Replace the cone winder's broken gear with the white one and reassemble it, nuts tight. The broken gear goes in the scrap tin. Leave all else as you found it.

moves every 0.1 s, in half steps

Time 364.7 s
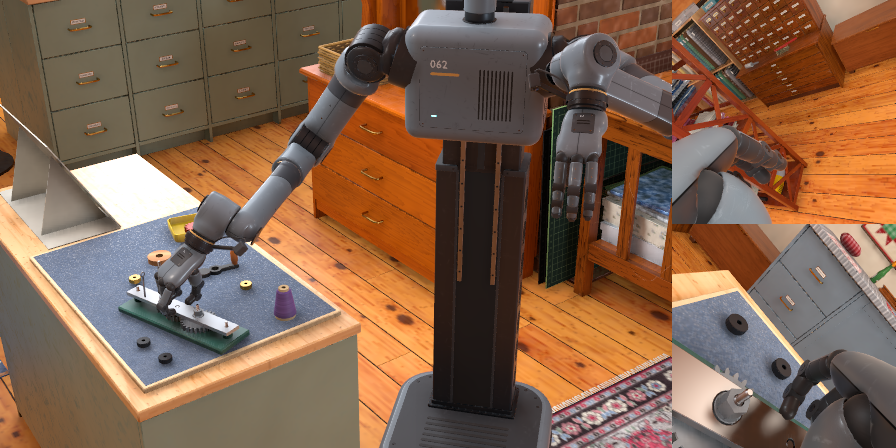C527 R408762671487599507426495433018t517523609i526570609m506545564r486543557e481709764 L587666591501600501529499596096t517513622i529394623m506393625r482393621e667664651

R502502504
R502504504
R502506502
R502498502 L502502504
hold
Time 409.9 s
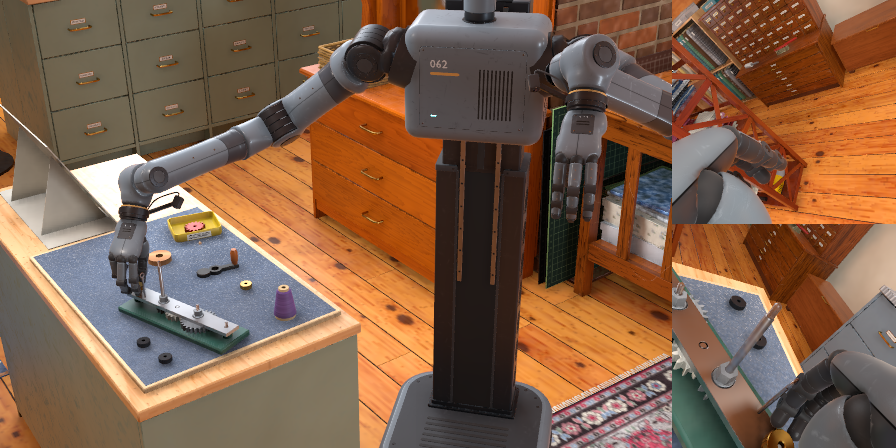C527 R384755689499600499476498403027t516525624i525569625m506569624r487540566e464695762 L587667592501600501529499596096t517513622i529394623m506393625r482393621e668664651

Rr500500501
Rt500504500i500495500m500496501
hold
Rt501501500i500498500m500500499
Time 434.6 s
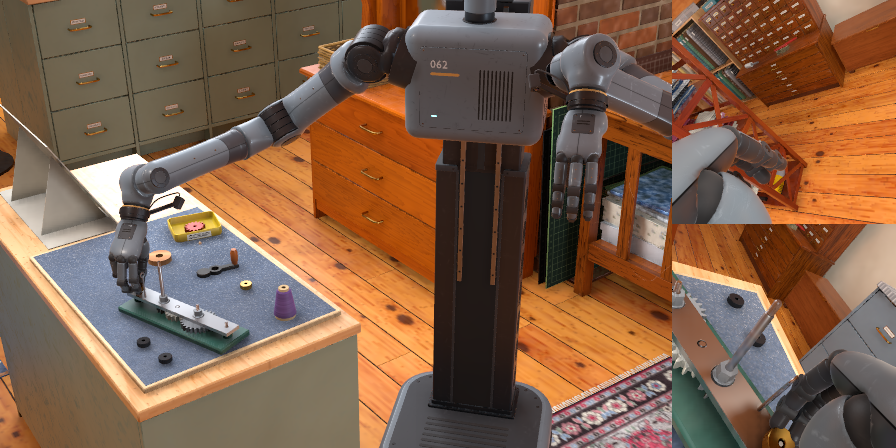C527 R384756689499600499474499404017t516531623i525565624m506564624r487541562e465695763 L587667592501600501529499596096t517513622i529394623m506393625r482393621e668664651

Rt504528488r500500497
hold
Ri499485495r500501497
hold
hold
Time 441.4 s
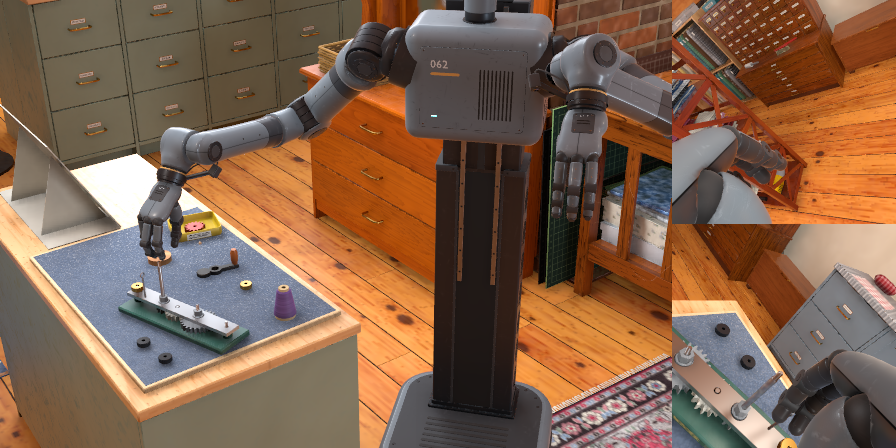C527 R403738694498600499456499410037t517520623i526573625m506574625r487540567e479699780 L587667592501600501529499596096t517513622i529394623m506393625r482393621e668664651

R572542522500432498500
R572544520498434498500
R572544522498434498500e494494500
R574544522500434498500
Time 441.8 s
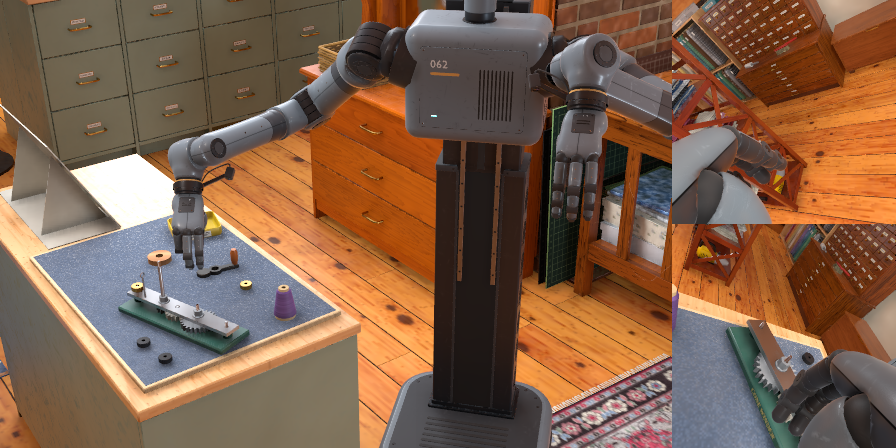C527 R418747698498600499505499400037t517520623i526573625m506574625r487540567e482695786 L587667592501600501529499596096t517513622i529394623m506393625r482393621e668664651

R574546522500434498500
R572546522500434498500
R568544521500436498500
R560538519500444500500
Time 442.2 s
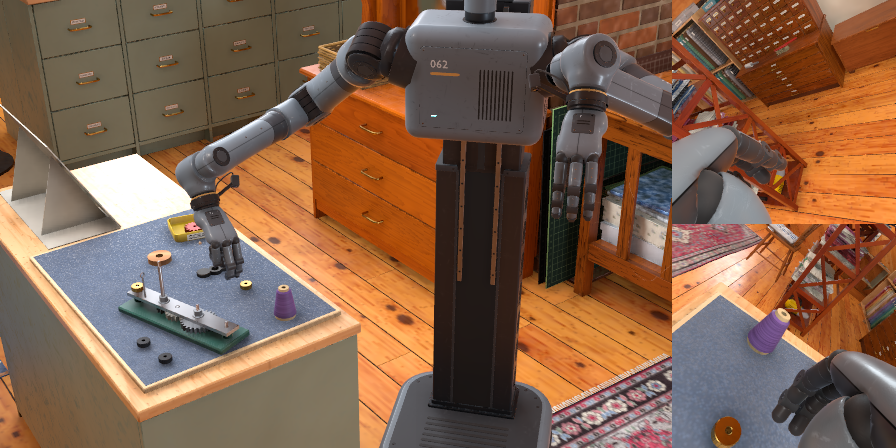C527 R433756702499600499550500414037t517520623i526573625m506574625r487540567e481693787 L587667592501600501529499596096t517513622i529394623m506393625r482393621e668664651

R552532518500454500500
R539524513502466498500
R527516510502476498500
R514508505500488500500
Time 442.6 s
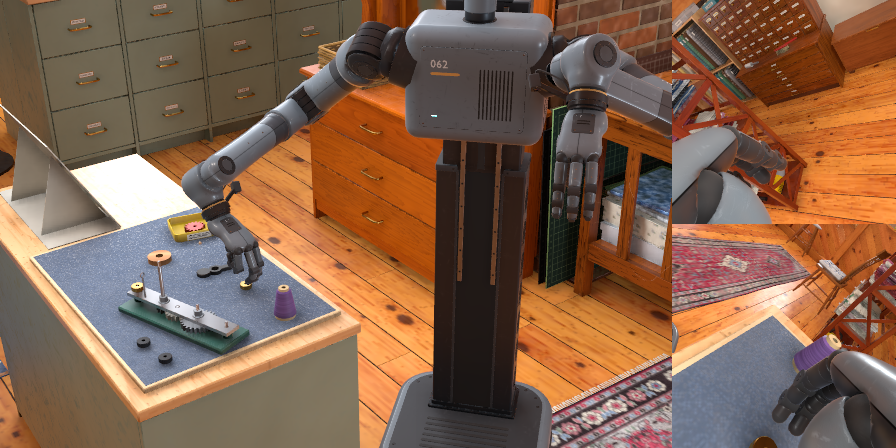C527 R440760704499600499569500428037t517520623i526573625m506574625r487540567e480692787 L587667592501600501529499596096t517513622i529394623m506393625r482393621e668664651

R506504504
hold
hold
R502512502500500498500
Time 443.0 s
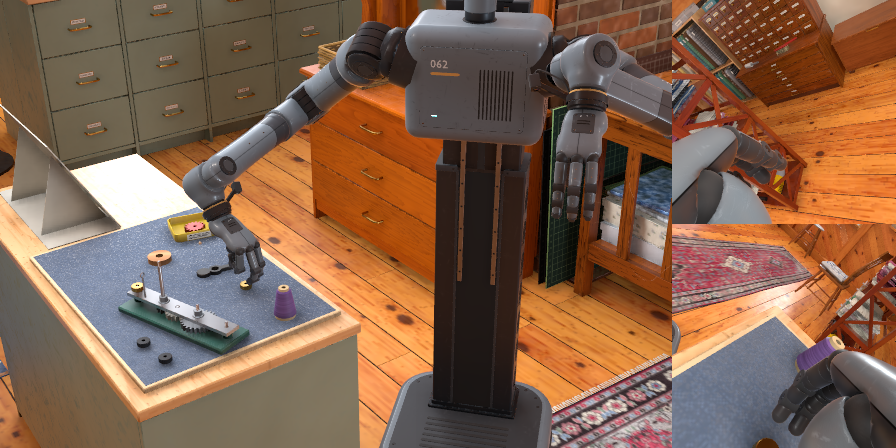C527 R441761705499600499569500428037t517520623i526573625m506574625r487540567e480692787 L587667592501600501529499596096t517513622i529394623m506393625r482393621e668664651

R502524502
R502526500
R500520500
R500512502
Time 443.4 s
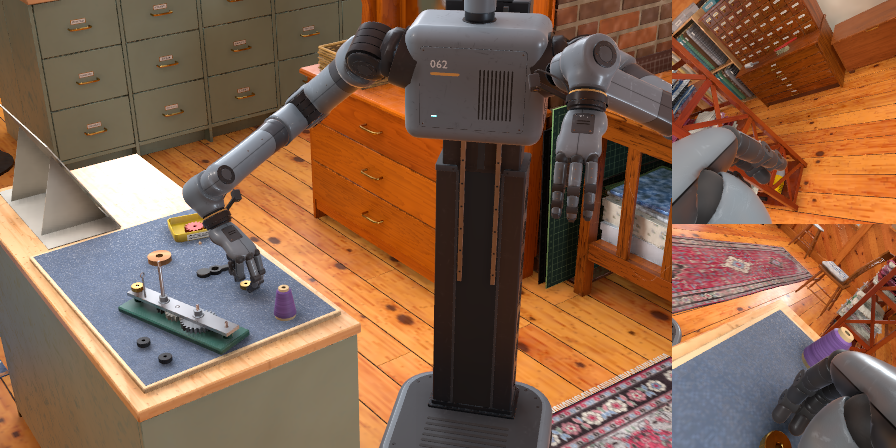C527 R440766704499600499569500428037t517520623i526573625m506574625r487540567e480694786 L587667592501600501529499596096t517513622i529394623m506393625r482393621e668664651

hold
hold
hold
R502502502
R502504502
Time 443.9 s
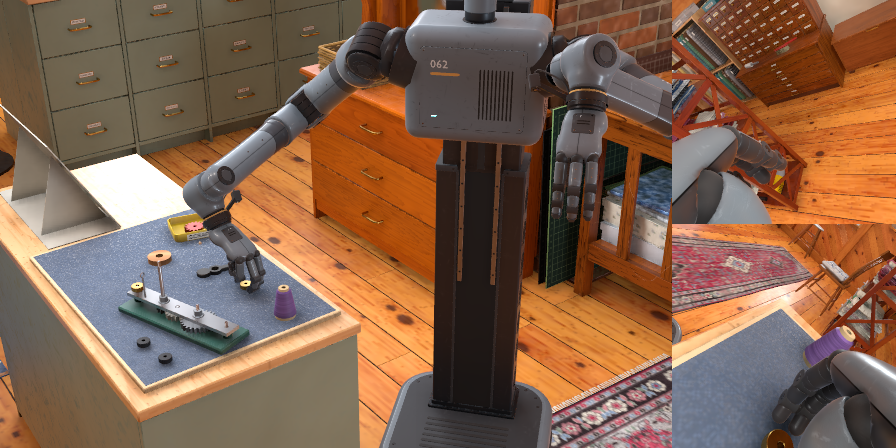C527 R440766704499600499569500428037t517520623i526573625m506574625r487540567e480694785 L587667592501600501529499596096t517513622i529394623m506393625r482393621e668664651

R502506502
R502506502
R502504504
R502504504
R502506502
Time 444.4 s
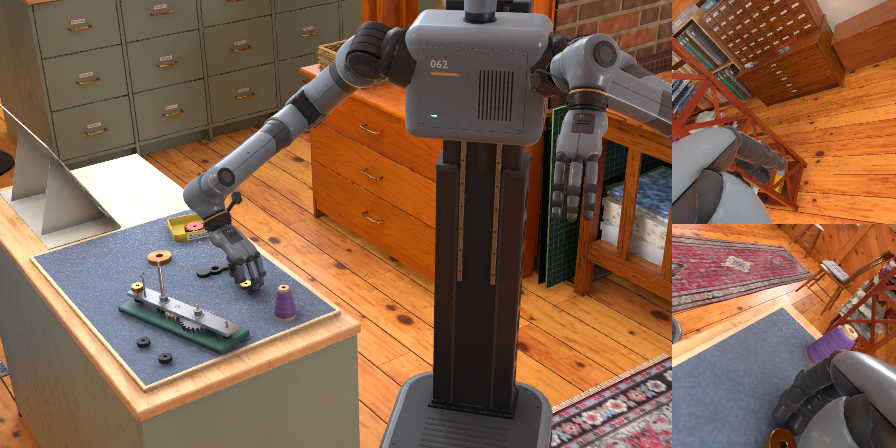C527 R440767704499600499569500428037t517520623i526573625m506574625r487540567e480694785 L587667592501600501529499596096t517513622i529394623m506393625r482393621e668664651

R502500502 L502502504
hold
hold
hold
hold
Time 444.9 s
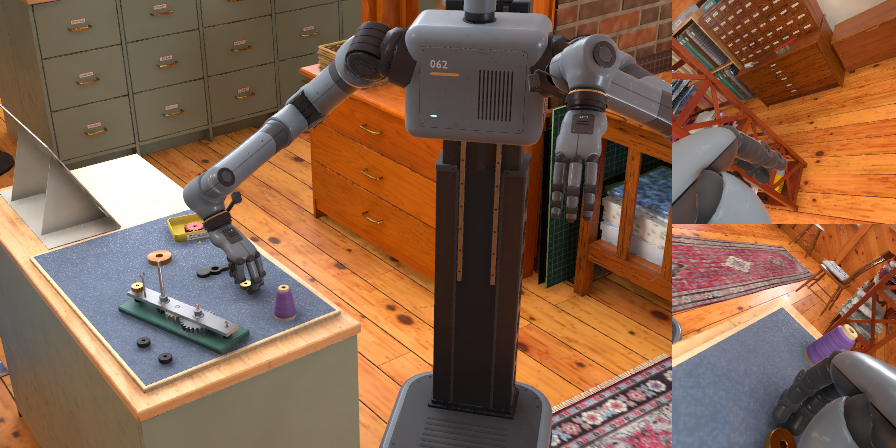C527 R440767704499600499569500428038t517519623i526573625m506574625r487540567e480694785 L587667592501600501529499596096t517513622i529394623m506393625r482393621e668664651

hold
Rt500503500i500497500m500496500
Rt500505500i500495500m500495500
Rm500495500
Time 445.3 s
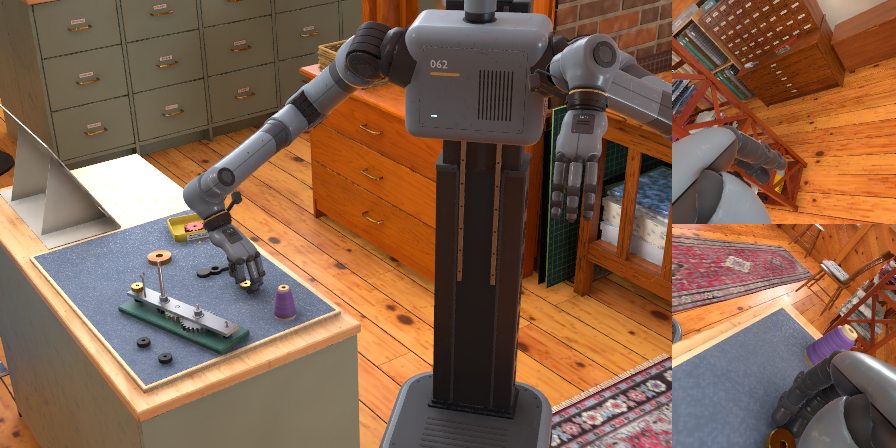C527 R440767704499600499569500428031t517523623i526570625m506570625r487540567e480694785 L587667592501600501529499596096t517513622i529394623m506393625r482393621e668664651

Rt500504500i500495500m500495500
Rt500504500i500495500m500495500
Ri500495500m500495500
Rt500504500i500495500m500495500
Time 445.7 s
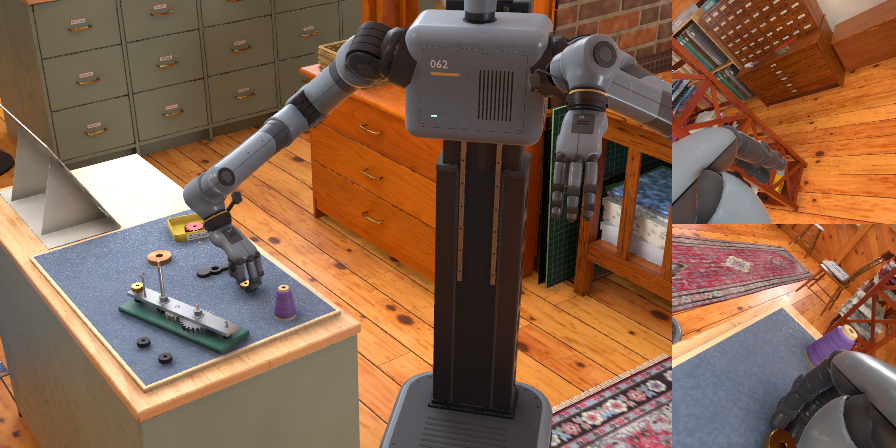C527 R440767704499600499569500428022t517526624i525565625m506565625r487540567e480694785 L587667592501600501529499596096t517513622i529394623m506393625r482393621e668664651

Rt500501500i500495500m500497500
Rt500503499i500499499m500498499
Rt501509498i500497499m500496498r500500498
Rt502516496i500494498m500493497r500500497
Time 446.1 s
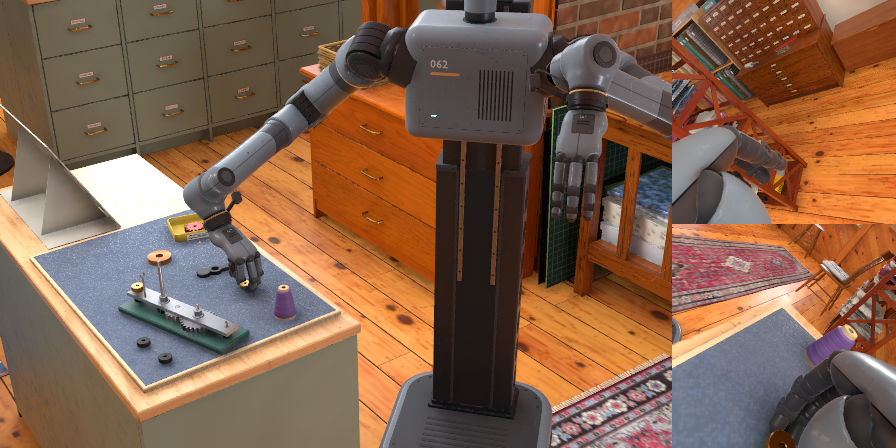C527 R440767705499600499569500428020t517527623i525564624m506563625r487540566e480694785 L587667592501600501529499596096t517513622i529394623m506393625r482393621e668664651

Rt502517496i499493498
Ri499491498m500491497r500500497
Rt501516495i499491497r500500497
hold
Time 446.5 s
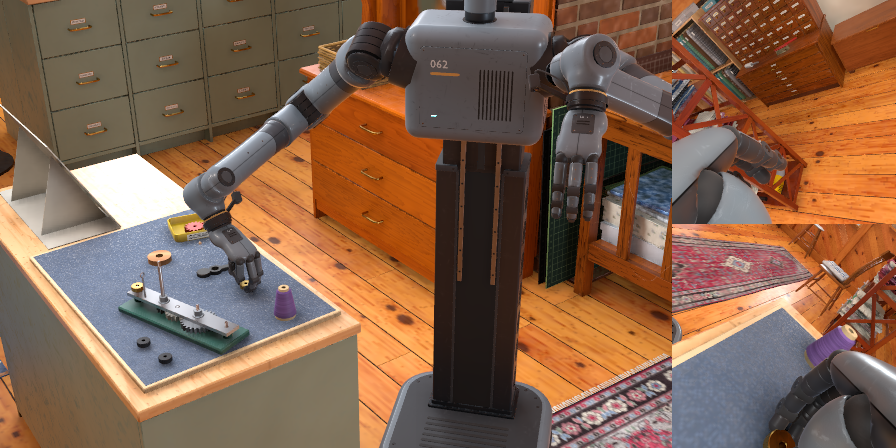C527 R440767704499600499569500428018t517528623i525563625m506563625r487540562e480694785 L587667592501600501529499596096t517513622i529394623m506393625r482393621e668664651

Rr500500497
hold
R502498502
R502484502r500501497
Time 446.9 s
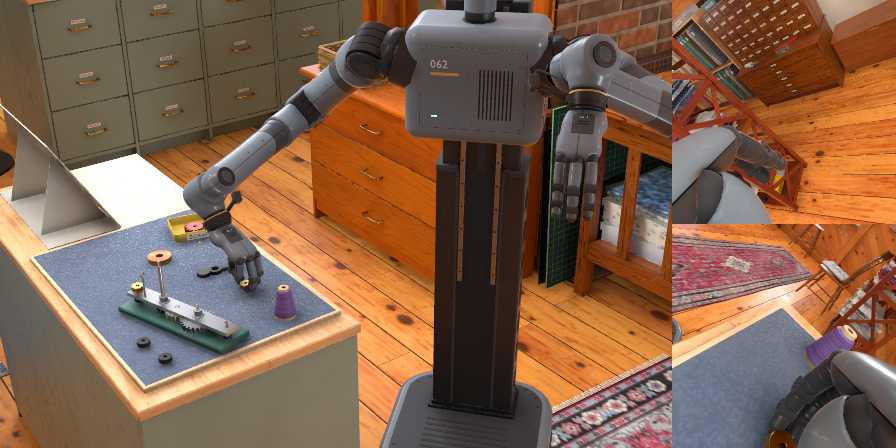C527 R440767704499600499569500428018t517528623i525563624m506563625r487540560e480694785 L587667592501600501529499596096t517513622i529394623m506393625r482393621e668664651

R502468498500498500500
R501456482500492500500
R499452462500484500500
R495458436500476500500r500501499
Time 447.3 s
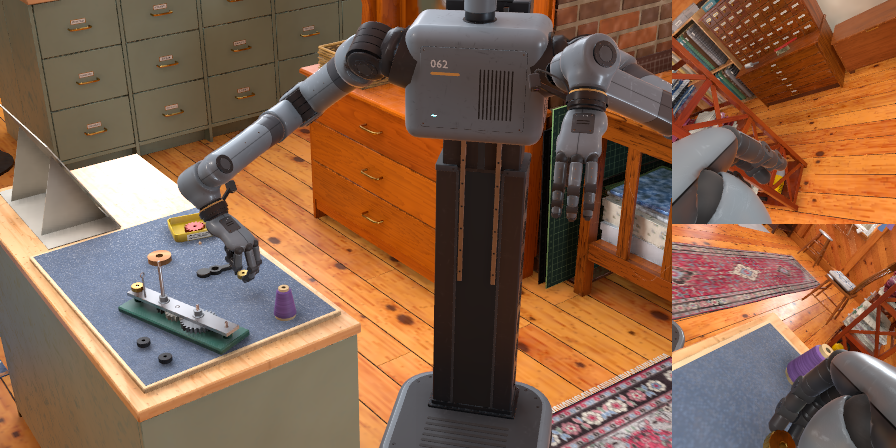C527 R440756698499600499575500434018t517528623i525563624m506563625r487541557e477692784 L587667592501600501529499596096t517513622i529394623m506393625r482393621e668664651

R493470414500468500500
R492476404500464500500
R492476402500462500500
R492476402500462500500
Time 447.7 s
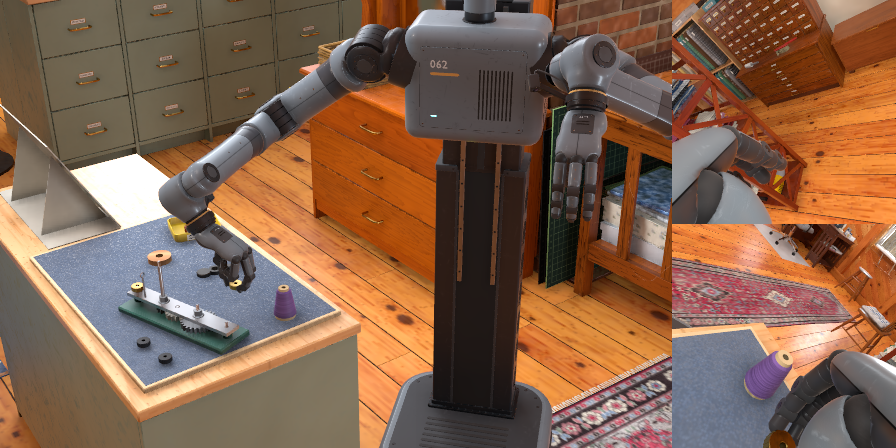C527 R438751677500600499590500457018t517528623i525563624m506563625r486542556e464693765 L587667592501600501529499596096t517513622i529394623m506393625r482393621e668664651

R492476404500462500500
R493480406498464500500
R495486414498468502500
R499500432500474502500
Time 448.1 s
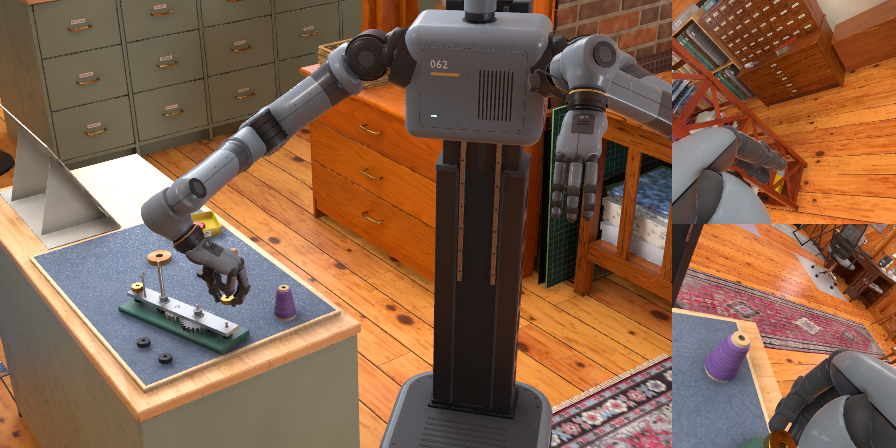C527 R436747657500600499598500482018t517528623i525563624m506563625r486542556e457691739 L587667592501600501529499596096t517513622i529394623m506393625r482393621e668664651

R498512450500480500500
R502522474498488500500
R504524494
R504516504
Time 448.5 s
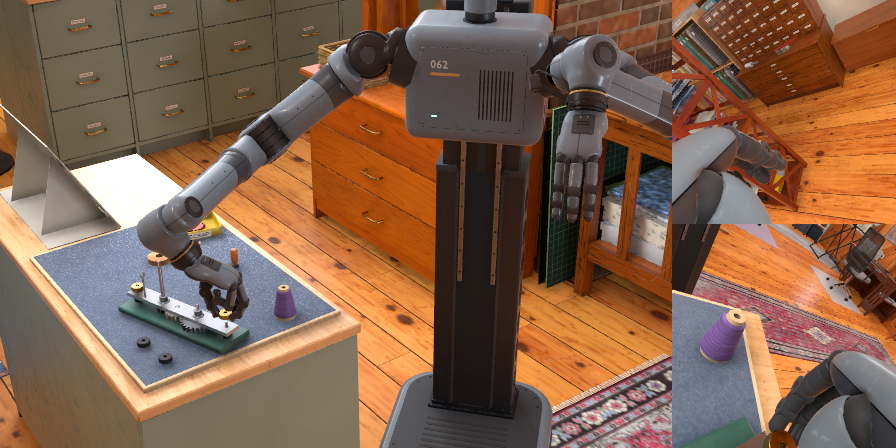C527 R435752651500600499599500489018t517528623i525563624m506563625r486542556e457691727 L587667592501600501529499596096t517513622i529394623m506393625r482393621e668664651

hold
hold
R502500504
hold
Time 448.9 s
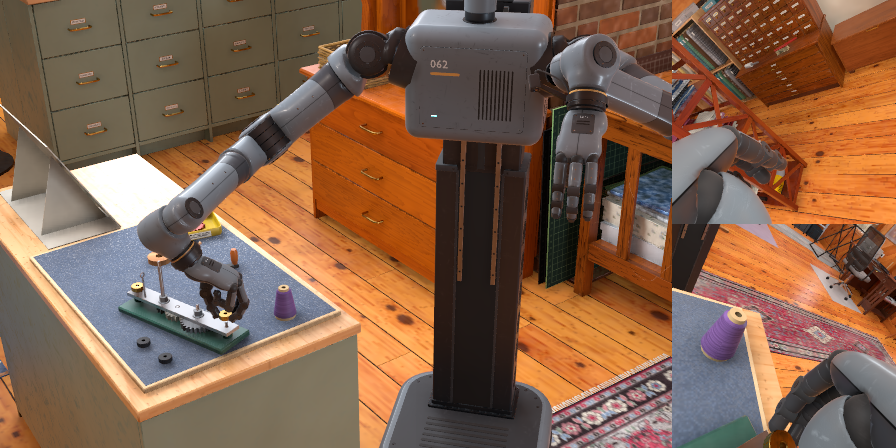C527 R435752651500600499599500489018t517528623i525563624m506563625r486542556e458691727 L587667592501600501529499596096t517513622i529394623m506393625r482393621e668664651

hold
R504502504
R504504506
R504504504
R502504504
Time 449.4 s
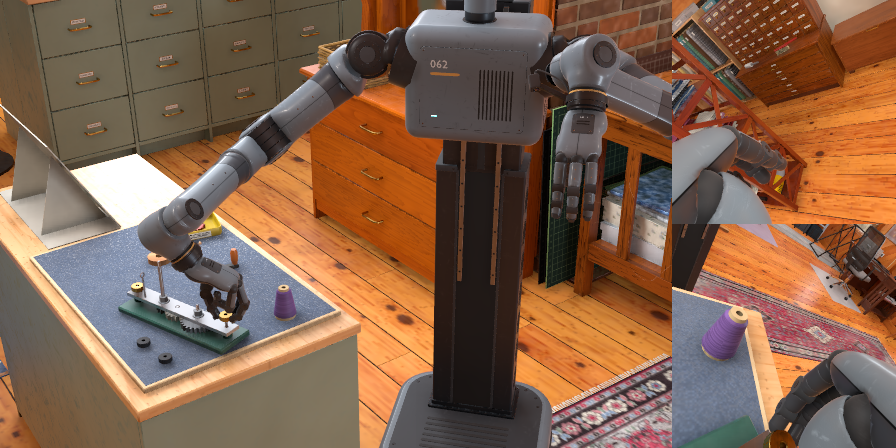C527 R435753651500600499599500489018t517528623i525563624m506563625r486542556e458691727 L587667592501600501529499596096t517513622i529394623m506393625r482393621e668664651

R502506504
hold
R504504504
R504506504
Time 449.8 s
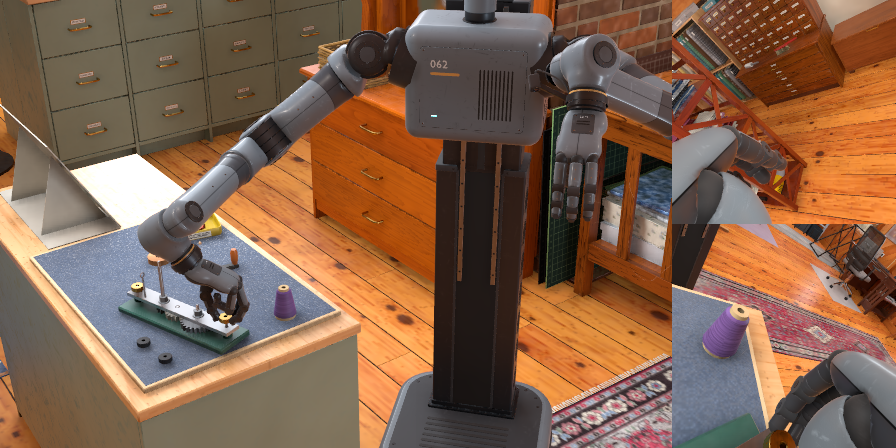C527 R435754651500600499599500489018t517528623i525563624m506563625r486542556e458691727 L587667592501600501529499596096t517513622i529394623m506393625r482393621e668664651

R504510504
R502510504
R502510504
R504508504
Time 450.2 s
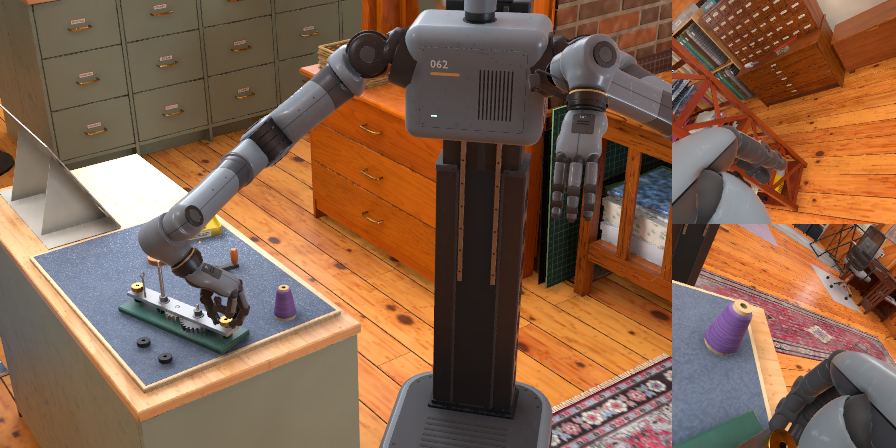C527 R435756651500600499599500489018t517528623i525563624m506563625r486542556e458692726 L587667592501600501529499596096t517513622i529394623m506393625r482393621e668664651

R504498504 L502502504
hold
hold
hold
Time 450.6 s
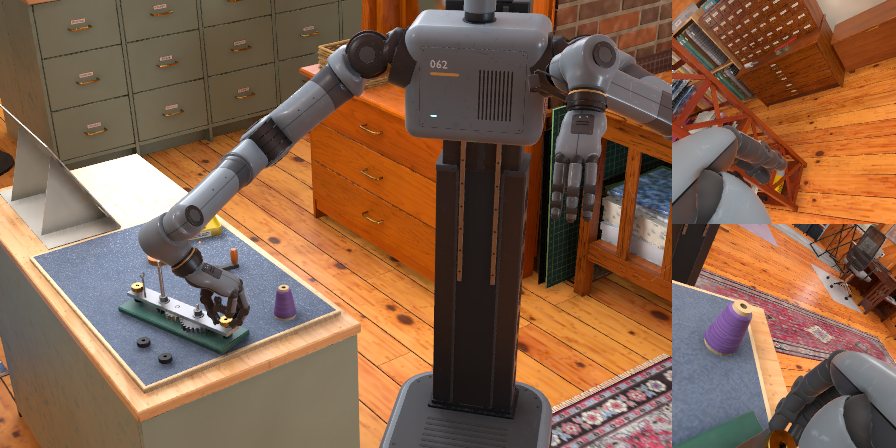C527 R435756651500600499599500489018t517528623i525563624m506563625r486542556e458692726 L587667592501600501529499596096t517513622i529394623m506393625r482393621e668664651

hold
hold
R500500504500518500500
R500502502500538502500
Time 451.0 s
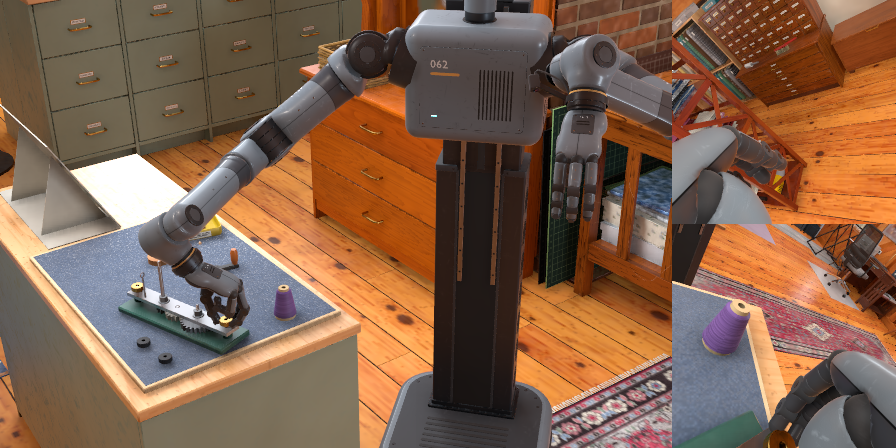C527 R435756651500600499599500487018t517528623i525563624m506563625r486542556e458692728 L587667592501600501529499596096t517513622i529394623m506393625r482393621e668664651

R500502502500568502500
R500502502498596500500
R500502502498610500500
R500502502498614500500
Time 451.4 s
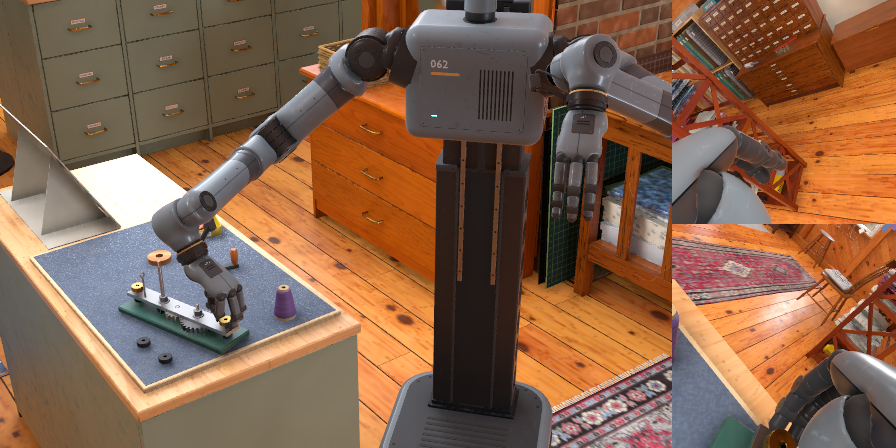C527 R435756651499600500569500427018t517528623i525563624m506563625r486542556e462698745 L587667592501600501529499596096t517513622i529394623m506393625r482393621e668664651

R500502502498612500500
R500502502498610502500e559546537
R500502502498610502500
R500502502498612500500e591564481
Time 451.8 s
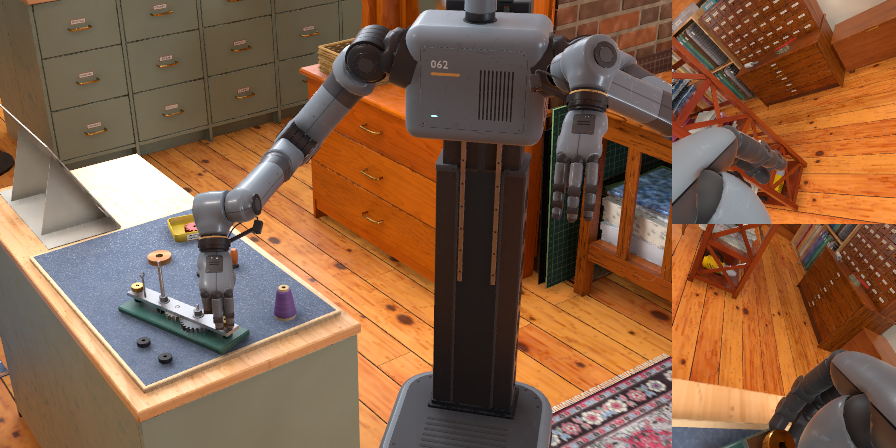C527 R435756651499600500493500400018t517528623i525563624m506563625r486542556e476707759 L587667592501600501529499596096t517513622i529394623m506393625r482393621e668664651

R500502502498612500500
R502502502500610502500
R502502502502610502500
R502502502502610502500e549524404
